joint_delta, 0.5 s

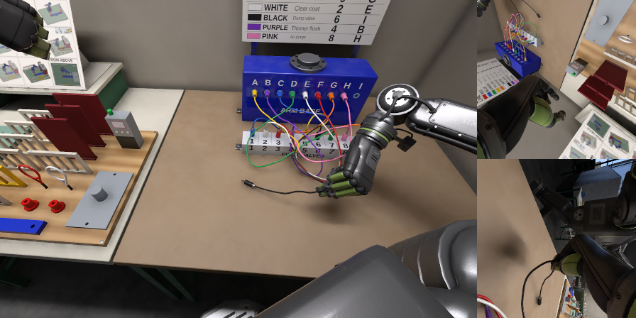R joints 98 102 -105 118 -43 89 30, 246 -322 94, 32 55 -77, -87 50 0, 0, tips 12 42 125, 17 50 125, 6 45 63, -10 43 56, -22 41 51. L joints 128 21 -125 57 -37 61 60, 664 137 333, 81 2 -59, 38 75 54, 14, tips 15 -26 124, 15 -68 126, 6 -43 74, -10 -40 66, -21 -39 60. Torso joints 389. Base. Head -26 49. Camera 92 -36 505, 59 -29 -75, -44 -90 0

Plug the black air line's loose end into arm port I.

R448544449455455500374500t505525490i504478489m500500501r500500500l500500500 L500500500500500500500499t501501500i500500500m500500500r500500500l500500500 E501500
